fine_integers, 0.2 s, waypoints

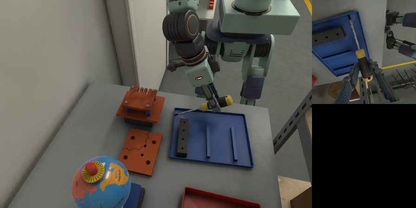R 438 -133 94, -2 44 -90, -100 0 2, 33. Base. Camera 902 -241 589, -65 -12 -75, -14 99 -3
43775,-13257,9433,-19726,19753,4787,3309,0,0,0

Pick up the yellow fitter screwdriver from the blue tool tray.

43771,-14630,10956,-19259,19465,4968,2847,-9,-2,0
